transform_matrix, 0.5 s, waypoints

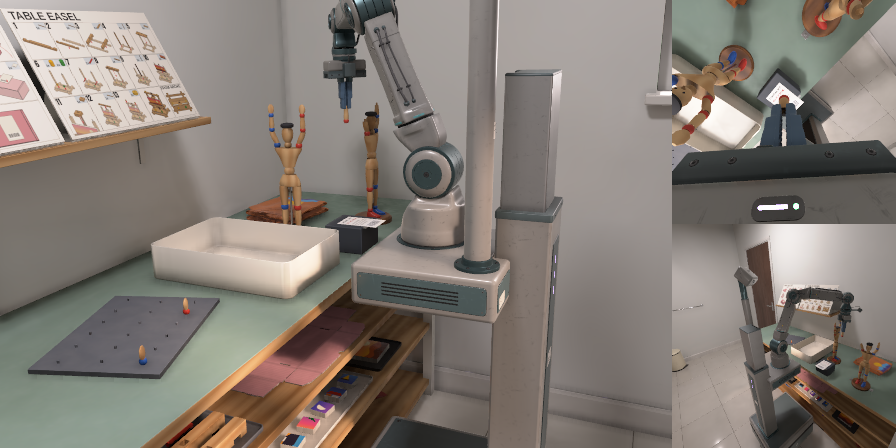R 415 -314 388, 0 1 -100, -71 -71 0, 5. Base. Camera -361 1367 564, 42 -86 -27, -90 -43 -3
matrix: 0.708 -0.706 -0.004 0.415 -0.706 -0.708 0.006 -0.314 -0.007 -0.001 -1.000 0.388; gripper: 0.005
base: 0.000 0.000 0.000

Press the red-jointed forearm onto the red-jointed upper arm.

matrix: 0.708 -0.707 -0.002 0.412 -0.707 -0.708 0.001 -0.436 -0.002 0.000 -1.000 0.396; gripper: 0.000
base: 0.000 0.000 -0.001
